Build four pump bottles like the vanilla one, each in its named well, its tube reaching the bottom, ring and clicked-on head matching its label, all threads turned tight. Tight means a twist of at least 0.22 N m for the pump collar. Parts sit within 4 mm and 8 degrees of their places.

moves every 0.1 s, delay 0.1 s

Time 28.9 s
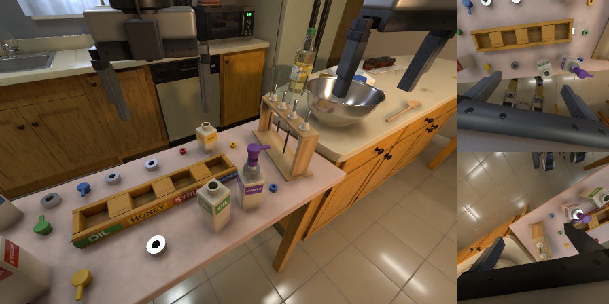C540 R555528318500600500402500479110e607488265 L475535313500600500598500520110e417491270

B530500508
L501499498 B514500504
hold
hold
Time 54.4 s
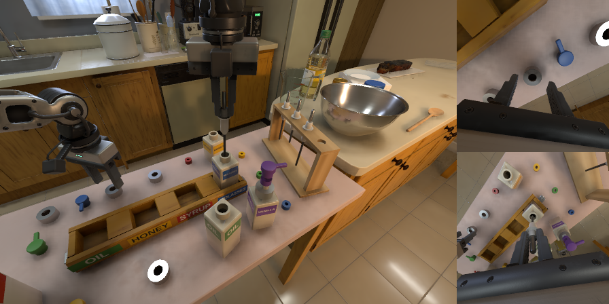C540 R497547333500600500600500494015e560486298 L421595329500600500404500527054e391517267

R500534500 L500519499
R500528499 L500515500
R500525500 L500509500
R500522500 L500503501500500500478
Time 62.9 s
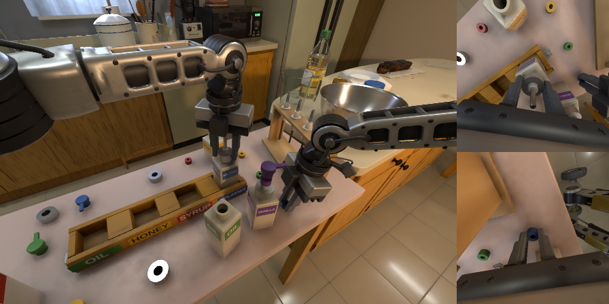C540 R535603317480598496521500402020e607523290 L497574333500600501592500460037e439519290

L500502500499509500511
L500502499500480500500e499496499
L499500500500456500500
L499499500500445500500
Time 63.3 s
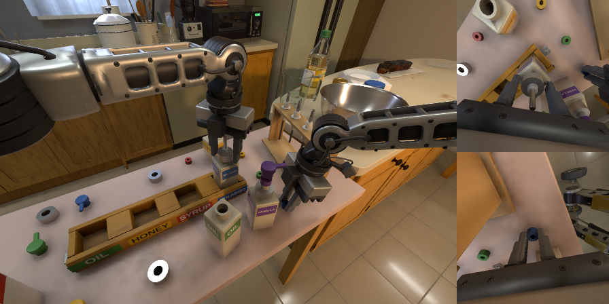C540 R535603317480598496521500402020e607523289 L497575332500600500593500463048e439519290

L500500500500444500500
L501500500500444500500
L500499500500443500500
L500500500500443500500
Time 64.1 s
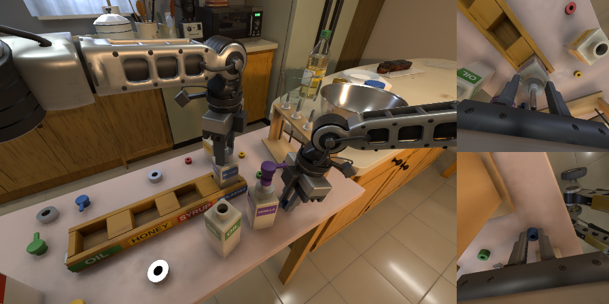C540 R535603317480598496521500402020e607523290 L497575333500600500528500596048e440515289

L500500500500443500500
L500500500500444500500
L500500500500444500500
L500500500500444500500
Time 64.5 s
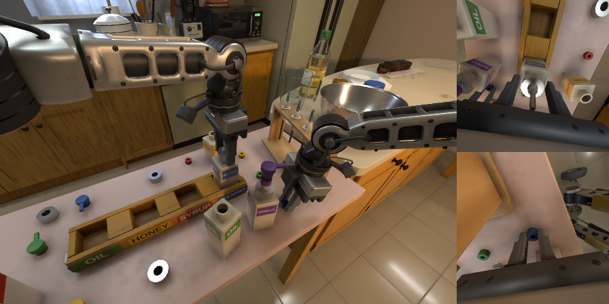C540 R535603317480598496521500402020e607523290 L497575333500600500447500585048e440513288

L500500500500443500500e503490497
L500500500500443500500
L500500500500444500500
L500500500500444500500
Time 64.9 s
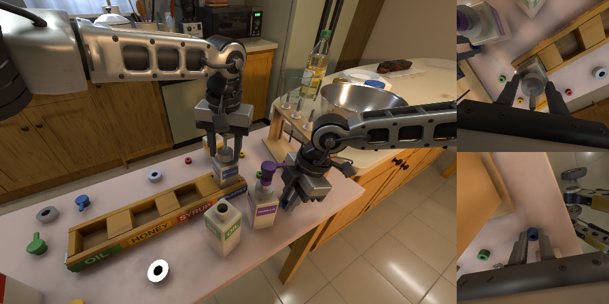C540 R535602317480598496521500402020e606523290 L497574333500600500402500518048e441509288

L500500500500447500500
L500500500500467500500
L500500500500492500484
L500500500500521500500
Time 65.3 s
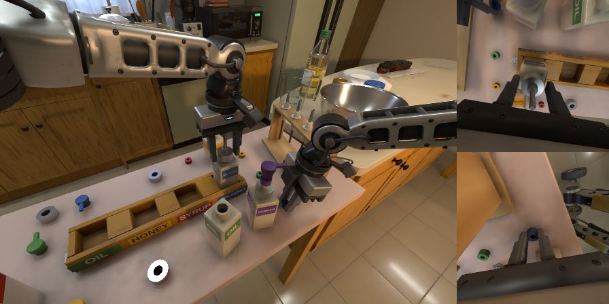C540 R535602317480598496521500402020e607523290 L497575333500600500409500459047e442507287

L500500500500544500500
L500500499500555500500
L500500499500556500492
L500500500500556500500
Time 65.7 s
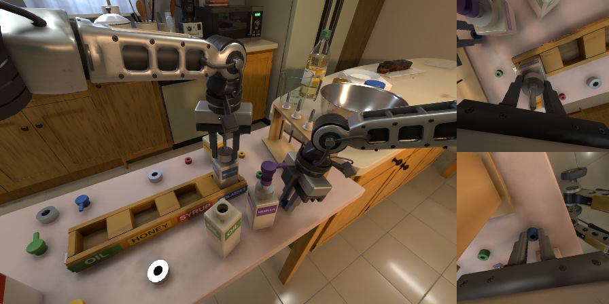C540 R535602317480598496521500402020e607523289 L497575333500600500402500521037e441509287

L500500500500557500500
L500500500500557500500
L500500499500557500500
L500500499500556500500e499505502
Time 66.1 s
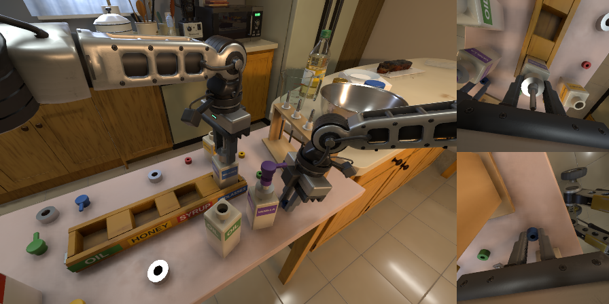C540 R535602317480598496521500402020e607523289 L497575333500600500450500587037e440512288

L500500500499556500500
L500500500499557500500
L500500500500557500500
L500500499500556500500
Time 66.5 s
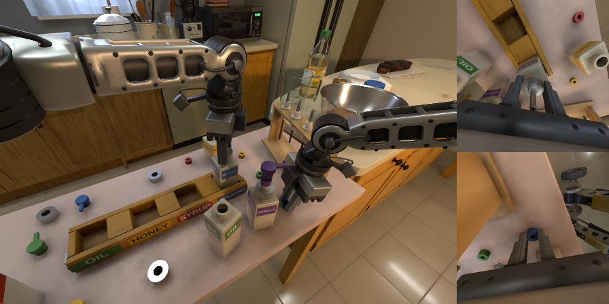C540 R535603317480598496521500402020e607523289 L497575333500600500531500595037e440515289

L500500499500556500500
L500500500500557500500
L500500500499557500500
L500500500499556500500e501501500
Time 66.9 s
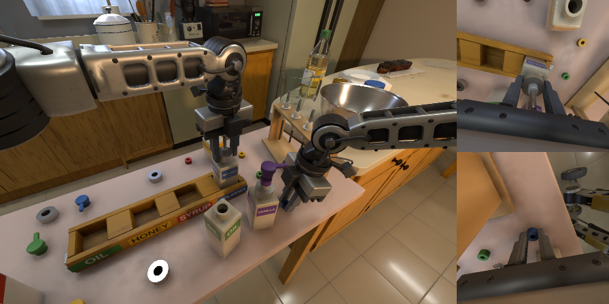C540 R535603317480598496521500402020e607523290 L497575333500600500591500541037e439518289

L500500499500557500500
L500500499500557500500
L500500500500553500500
L500500500500533500500
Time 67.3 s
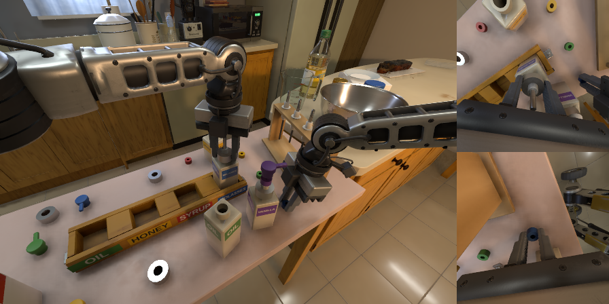C540 R535602317480598496521500402020e607523289 L497575333500600500592500460037e439519289

L500500500500512500500
hold
hold
L500500500500477500511
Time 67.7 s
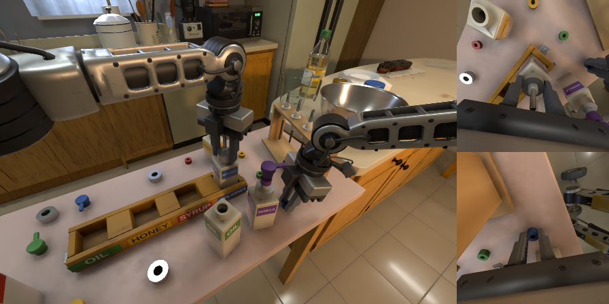C540 R535602317480598496521500402020e607523289 L497575333500600500582500443037e439519290

L500500500500454500500
L500500500500444500500
L500500500500443500500
L500500500500443500500
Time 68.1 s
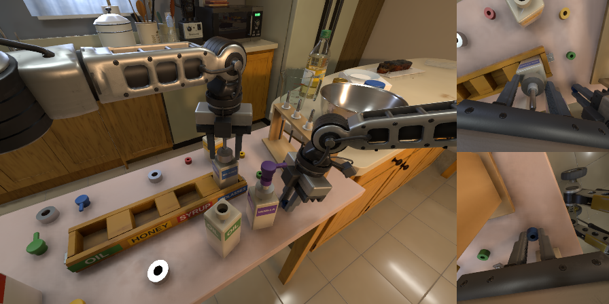C540 R535602317480598496521500402020e607523290 L497575333500600500600500504048e439519290

L500500500500444500500
L500500500500444500500e501491498
L500500500500444500500
L500499500500443500500
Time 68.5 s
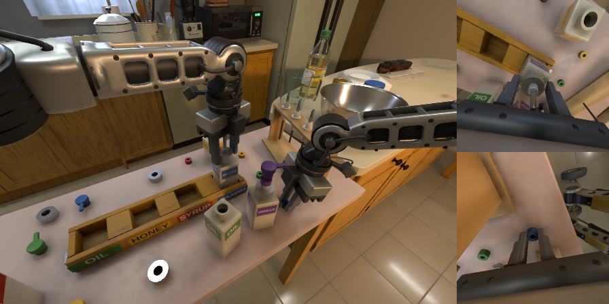C540 R535602317480598496521500402020e607523289 L497575333500600500564500577048e439516289

L501500500500443500500
L500500500500444500500
L500500500500444500500
L500500500500444500500
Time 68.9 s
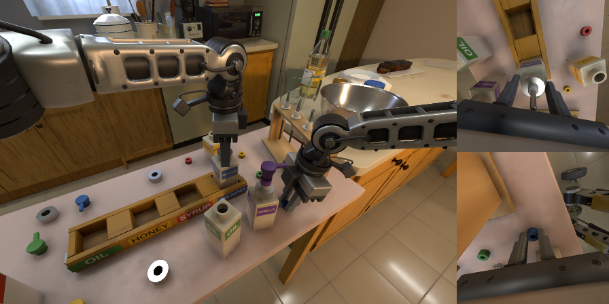C540 R535603317480598496521500402020e607523290 L497575333500600500486500599048e440514289

L500500500500444500500
L500500499500443500500
L500500499500443500500
L501500500500444500500
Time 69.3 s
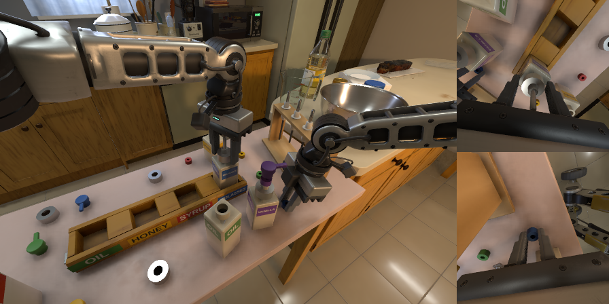C540 R535603317480598496521500402020e607523290 L497575332500600500417500556048e441512288

L500500500500448500500
L500500500500466500500e503492498
L500500500500491500483
L500500500500521500500
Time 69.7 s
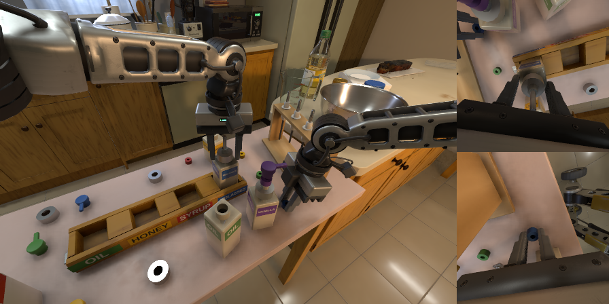C540 R535603317480598496521500402020e607523290 L497575332500600500400500499048e442509288

L499500500500543500500
L500500500500552500500
L500500500501554500500
L500500501501555500500
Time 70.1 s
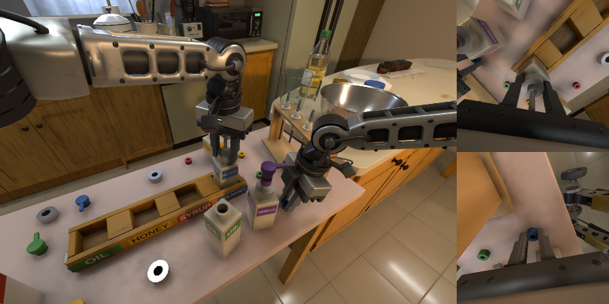C540 R535603317480598496521500402020e607523290 L497575332500600500417500556037e441511288

L500500501500555500490
L500500501500554500500
L501500500501554500500
L501500500501555500500
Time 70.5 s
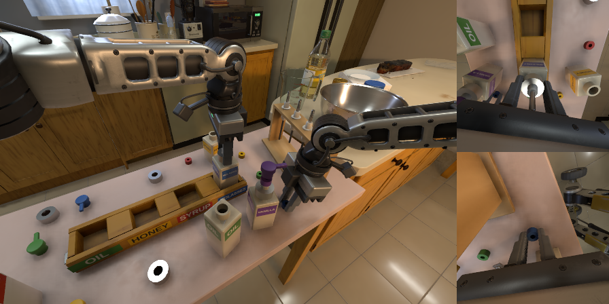C540 R535603317480598496521500402020e607523290 L497575333500600500484500599037e440514289

L501500500500555500500
L500500500500554499500
L500500500500554499500
L501500500500554499500
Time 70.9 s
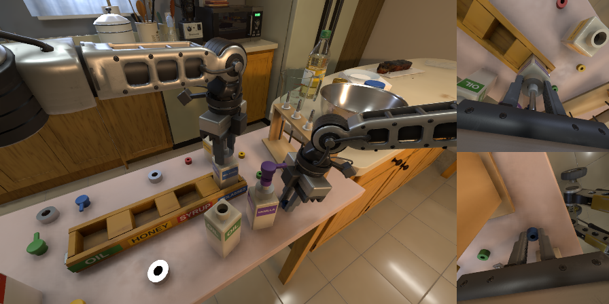C540 R535603317480598496521500402020e607523290 L497575332500600500560500580037e439517289

L501500500500555500500
L501500500499555500500
L501500500499554499500e500501500
L501500499499554499500
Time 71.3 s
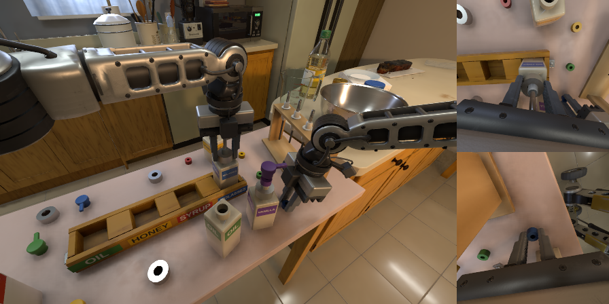C540 R535603317480598496521500402020e607523290 L497575333499600500599501513037e439519290

L500500499500552500500
L500500500500535500500
hold
hold
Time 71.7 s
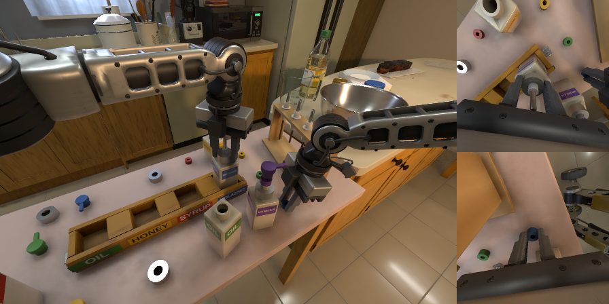C540 R535603317480598496521500402020e607523290 L497575333500600500590500457037e439519290

L500500499500502500500
hold
L500500499500505500500
L500500500500522500500
L500500500500537500500
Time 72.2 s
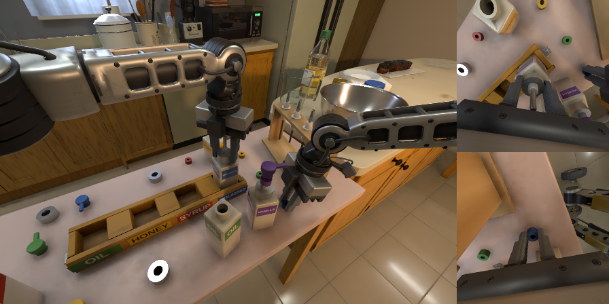C540 R535603317480598496521500402020e607523290 L497575333500600500588500452037e439519290

L501500500500529500500
hold
hold
hold
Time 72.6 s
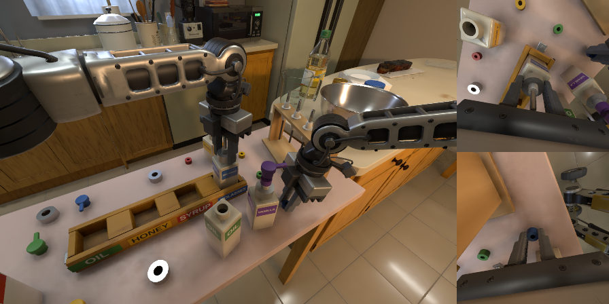C540 R535603317480598496521500402020e607523290 L497575333500600500569500428036e439520290

hold
L500500500500503500514
hold
L500500500
hold
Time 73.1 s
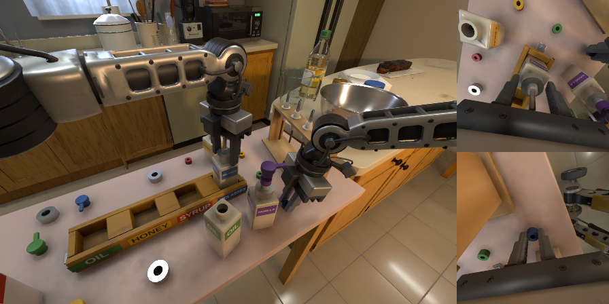C540 R535603317480598496521500402020e606523290 L497575333500600500568500427050e439520290

R500498500 L500498500
R500490500 L500490500
R500478500 L500479500
R500463500 L499466500
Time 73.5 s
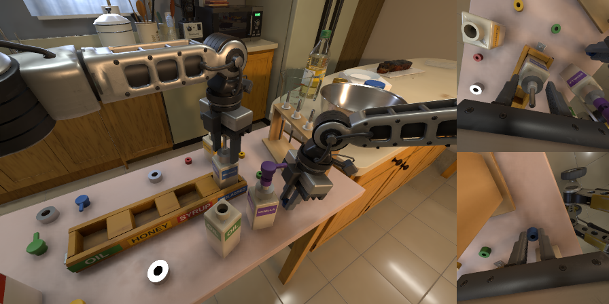C540 R535600317480598496521500402020e607523289 L497572333500600500567500426050e439519290

R500452500 L499459500
R500446499 L494465499500498500500
R500445499 L486477497500494500500
R500444500e500481494 L472489496500488500500
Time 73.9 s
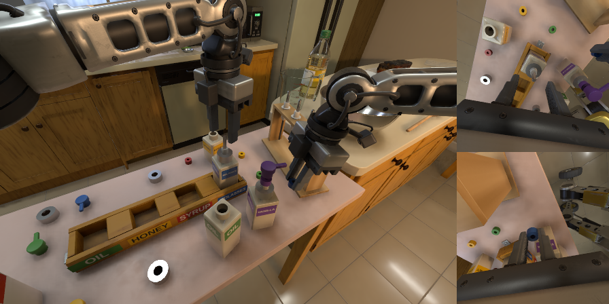C540 R535579317480598496521501402020e609518286 L495558332500600500569500428050e440512288

R499445501 L460498495500484500494
R493450503 L454504494500482500500
R485458506 L454507493500481500500
R471470512 L454509493500481500500
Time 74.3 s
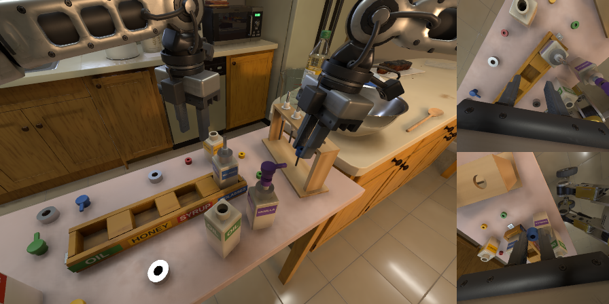C540 R534556318480598496521500402020e608510284 L478557330500600500584500446044e425511286

R457482517 L453510493499481500500e462502484
R449494519e456481527 L453512494499481500500
R448502520 L454513494500481500500
R451508520 L455514493500481500500
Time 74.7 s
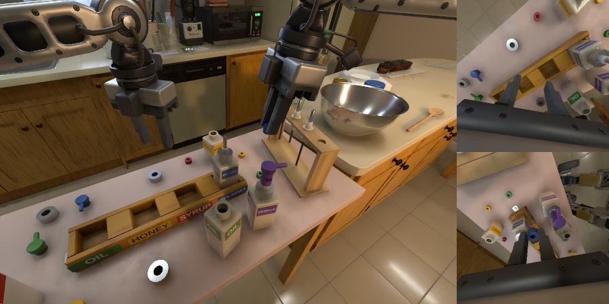C540 R515549325481598496521500402020e593501294 L459562327500600500596500472044e408512279

R454512519 L454515493500481500500
R466514514 L454516494500481500500
R479513509 L454518493499481500500
R491509505 L454519493499481501500
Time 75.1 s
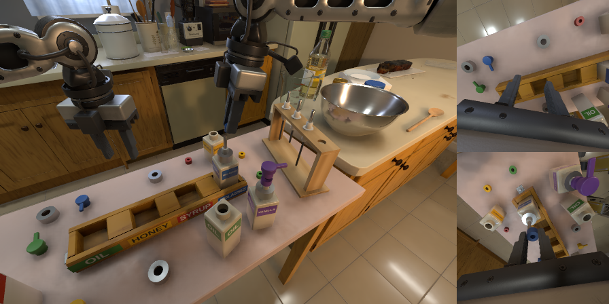C540 R498554332481598496521500402020e575500303 L439568324501600500600499501044e394516270

L454521493500481501500
L454524493500482500500e480509477
L455527493500482500500
L459531495500483500500
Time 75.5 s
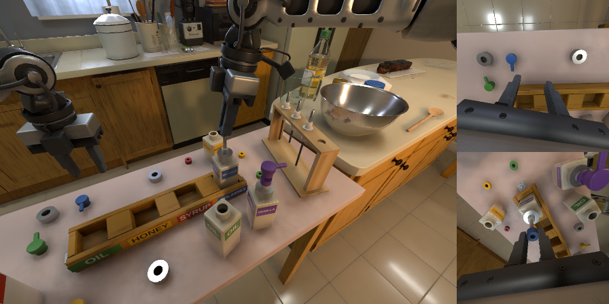C540 R497556333480598496521500402020e573501304 L419578321500600500596500528044e384520260

L465534495500485500500
L477530497500491501500
L490523498500496501500
L497512499
